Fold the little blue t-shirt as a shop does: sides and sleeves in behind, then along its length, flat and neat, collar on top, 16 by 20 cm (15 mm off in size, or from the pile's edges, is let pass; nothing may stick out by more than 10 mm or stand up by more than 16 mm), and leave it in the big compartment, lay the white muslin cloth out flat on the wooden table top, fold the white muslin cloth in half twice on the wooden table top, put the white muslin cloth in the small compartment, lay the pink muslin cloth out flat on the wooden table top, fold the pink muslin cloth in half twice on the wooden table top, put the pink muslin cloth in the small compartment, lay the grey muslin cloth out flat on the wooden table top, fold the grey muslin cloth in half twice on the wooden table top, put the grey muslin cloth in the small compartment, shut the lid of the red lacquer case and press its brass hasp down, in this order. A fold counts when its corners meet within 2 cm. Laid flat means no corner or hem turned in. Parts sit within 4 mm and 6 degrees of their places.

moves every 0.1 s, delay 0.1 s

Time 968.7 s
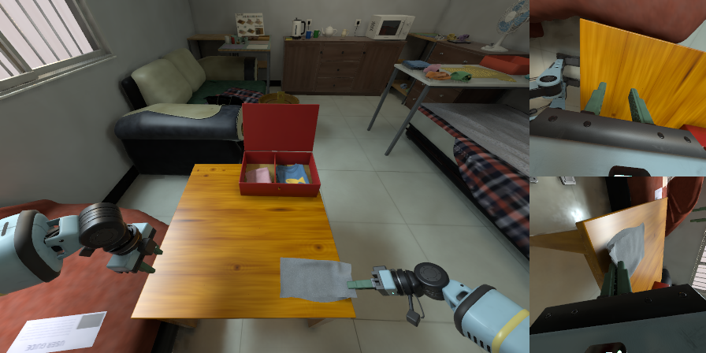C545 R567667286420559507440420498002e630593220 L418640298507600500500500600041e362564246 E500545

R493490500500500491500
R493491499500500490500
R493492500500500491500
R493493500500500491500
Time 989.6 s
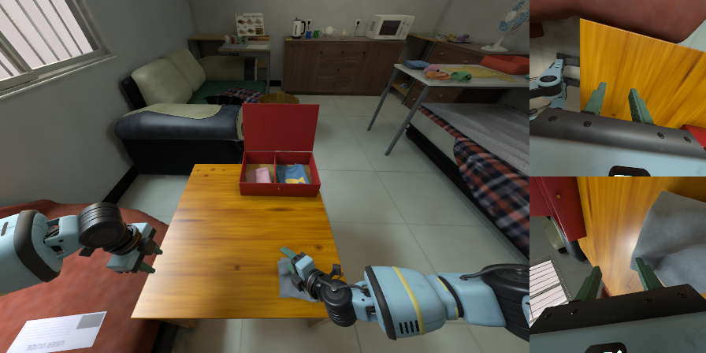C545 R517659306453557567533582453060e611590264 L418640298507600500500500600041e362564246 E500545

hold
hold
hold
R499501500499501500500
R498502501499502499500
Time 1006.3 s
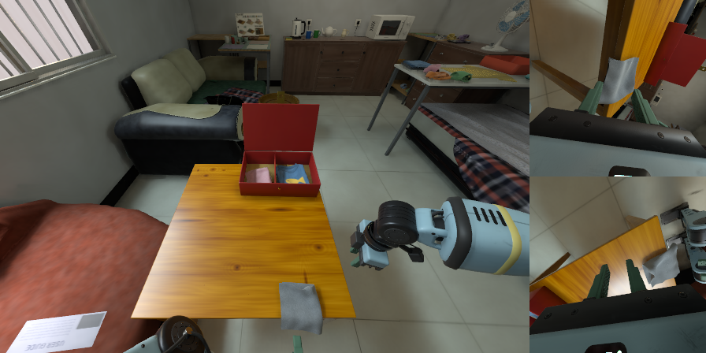C545 R568643300495600502474501403030e631558260 L521667254506548588500412548052e456619246 E500545

hold
hold
L500501501501500500500
L500503501e497503494
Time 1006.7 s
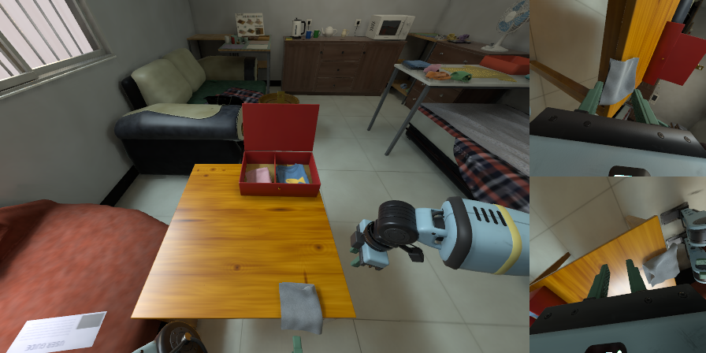C545 R568643300495600502474501403030e631558260 L520667254506546589500411546052e456619246 E500545

L500506502501500500500e495504491
L499507503502500500500e496504492
L499508504503500500500e497503493
L499508504503500500500e497503493
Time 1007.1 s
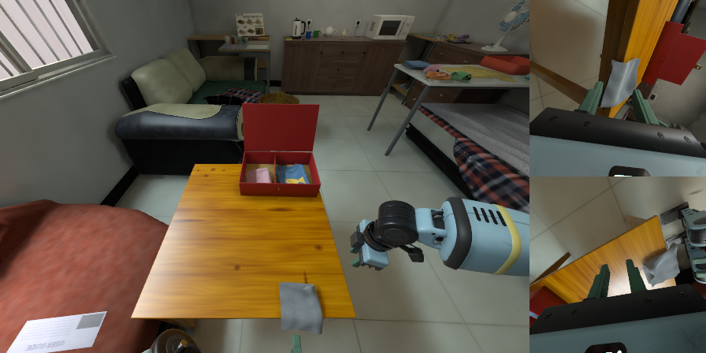C545 R568643300495600502474501403030e631558260 L520670255505544590500410544052e454621242 E500545

L499507505503500500500e497503493
L499507505503500500500e497503493
L500506505e498502494
L500505505502500500500e498502494
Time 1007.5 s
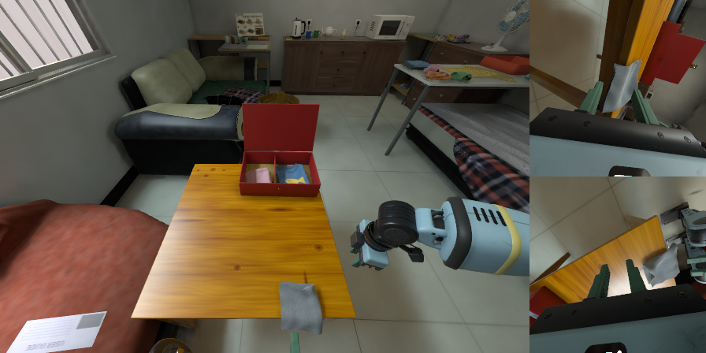C545 R568643300495600502474501403030e631558260 L520674258505540591500408540052e453622239 E500545

L500505506503500500500e498502494
L500505506503500500500e499502495
L500505507502500499500e498502496
L501505507502501499500e498502496
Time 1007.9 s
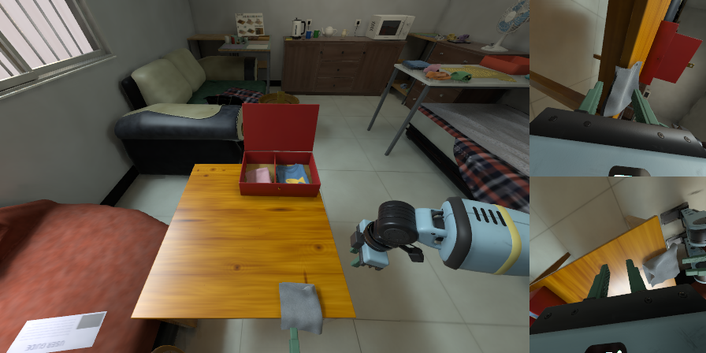C545 R568643300495600502474501403030e631558260 L520676260505536593500407536052e452623237 E500545

L500504507e498501496
L500503508501500500497e499501497
L500502509502500500500
L500502509
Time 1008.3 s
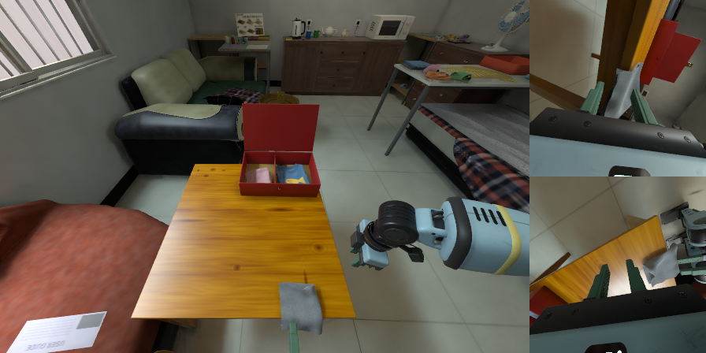C545 R568643300495600502474501403030e631558260 L520677264506534594500406534049e452624236 E500545

L500501509501500500500
L500500509501500500495
L500499506502500500500
L500498503502500500493
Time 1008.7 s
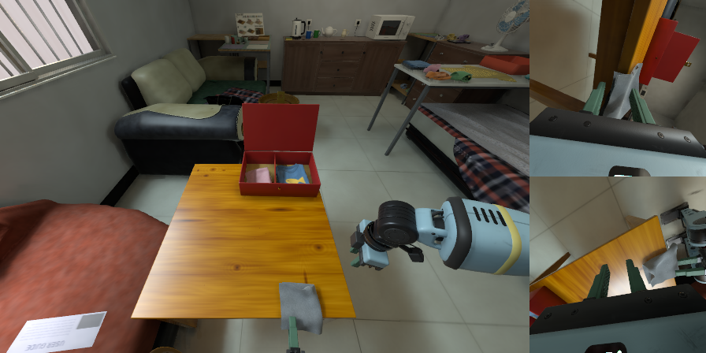C545 R568643300495600502474501403030e631558260 L520677267506532595500405532044e452623237 E500545

L500495500502500500500
L500493500502500500494
L500495500502500500500
L500496501502500500494
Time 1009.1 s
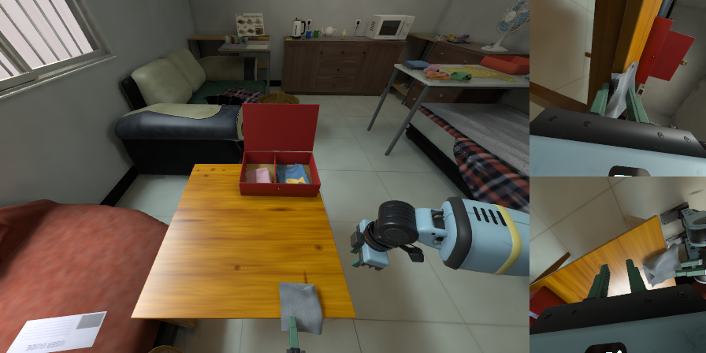C545 R568643300495600502474501403030e631558260 L520675268506529595500404529031e452623237 E500545

L500497500
L500498500501500500497
hold
hold
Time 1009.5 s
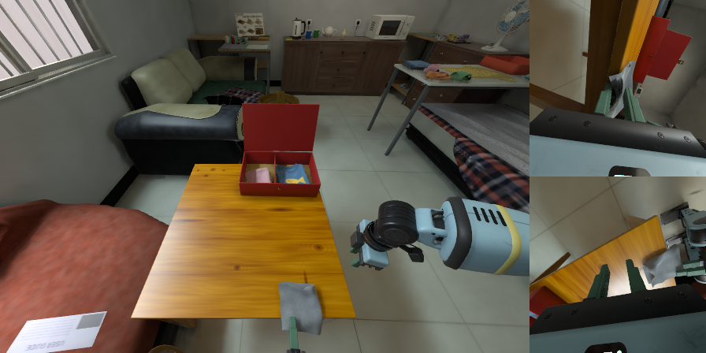C545 R568643300495600502474501403030e631558260 L520674268506528596500404528022e452623237 E500545

hold
L500500500500500500496
hold
L500500500500500500495
L500501500
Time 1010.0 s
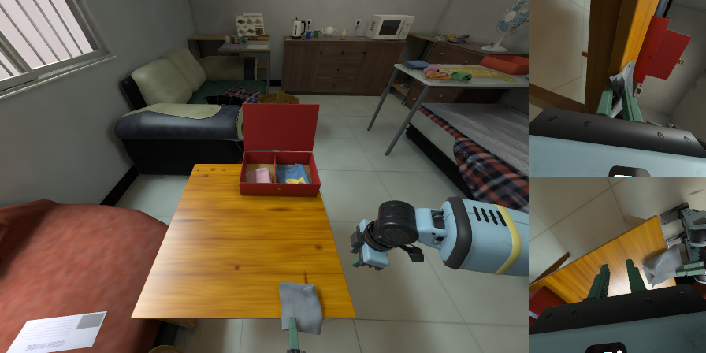C545 R568643300495600502474501403030e631558260 L520674268506528596500404528013e452623237 E500545

hold
hold
L500500500500500500496
hold
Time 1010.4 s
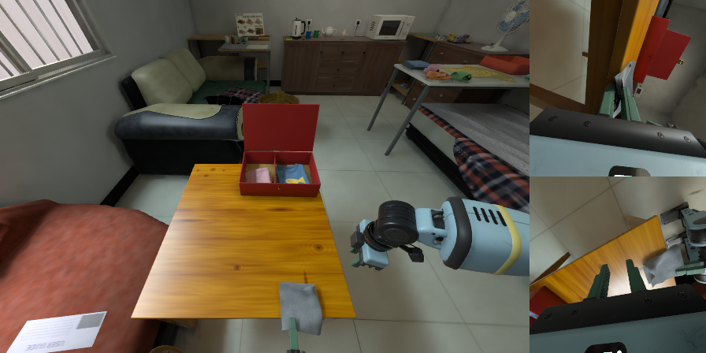C545 R568643300495600502474501403030e631558260 L520674268506528596500404528008e452623237 E500545

L500501500500500500497
hold
L500501500500500500504
L500501500500500500495
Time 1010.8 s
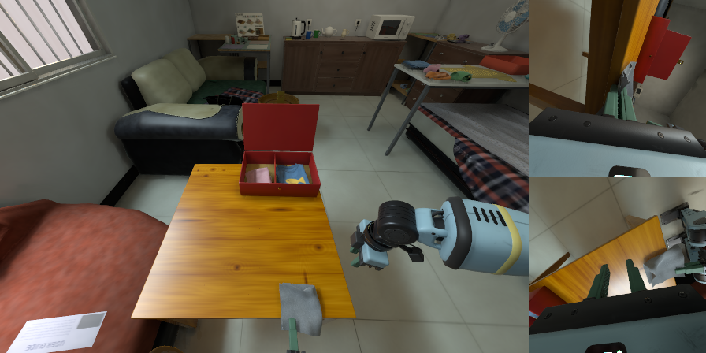C545 R568643300495600502474501403030e631558260 L520675268506527596500404528005e452623237 E500545

hold
hold
hold
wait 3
L500501499e504497506
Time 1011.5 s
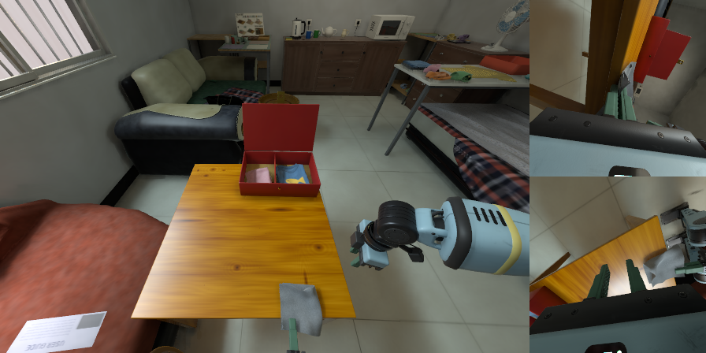C545 R568643300495600502474501403030e631558260 L520675268506527596500404527003e453623237 E500545

Le507495511
Le507495511
L500499500497499500500
L500497501495499501500e494500502
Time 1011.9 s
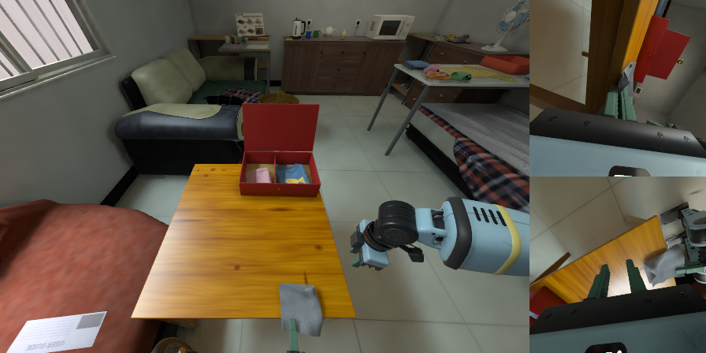C545 R568643300495600502474501403030e631558260 L520675268506527596500404527003e455621241 E500545

L499494501493499501500e489502500
L499492502492499501500e487503500
L500490503491498501500e489501503
L500489503490498501500
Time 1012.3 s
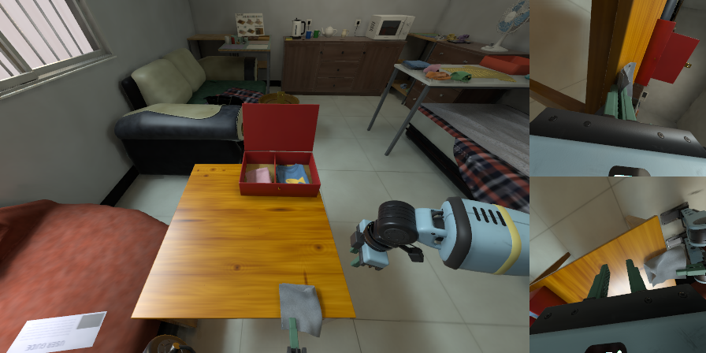C545 R568643300495600502474501403030e631558260 L520672268504538592501408538003e450622241 E500545

L500488504489498500500
L500489504489498500500
L500489504490498502500
L500489505490498502500
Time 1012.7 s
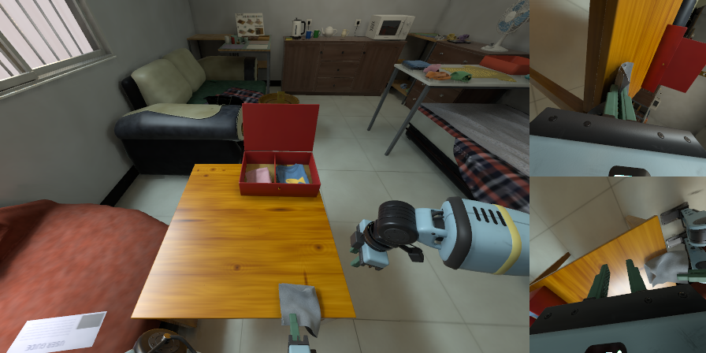C545 R568643300495600502474501403030e631558260 L520667269501553585500415553003e447621245 E500545

L500488506490497502500
L499488506490497502500
L499488507489498502500
L499488508489498503500
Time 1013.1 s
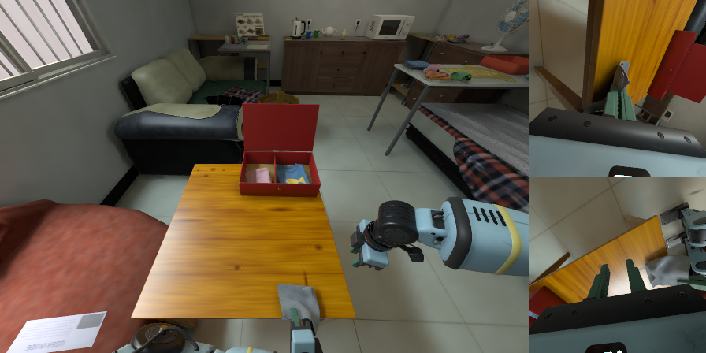C545 R568643300495600502474501403030e631558260 L520662272496566575500425566003e447620247 E500545

L499488508490498503500
L499487509490497502500
L499487510489497502500
L499487510490498504500e507494511
